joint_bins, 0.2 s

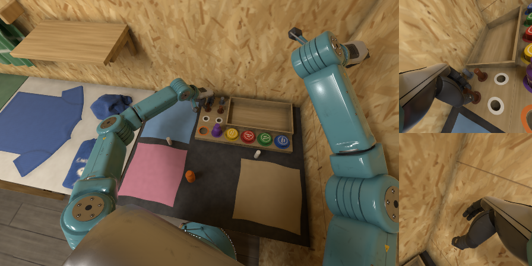R joints 105 -2 -60 53 15 -98 87, 715 -92 403, 49 -1 -87, 59 -73 34, 58, tips 15 10 124, 21 83 126, 4 83 126. L joints 69 44 -61 73 65 -49 6, 656 286 64, 6 -5 -100, -94 32 -7, 10, tips 15 -35 124, 22 -60 125, 4 -60 125. Torso joints 270. Base. Camera 189 11 781, 38 28 -88, 50 -86 -6

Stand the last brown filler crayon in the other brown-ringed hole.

128 128 128 128 128 128 128 154 128 128 128 128 128 128 128 128 128 127 127 128 126 127 130 127 0 128 128 128 128 128 128 128 128 128 128 128 128 128
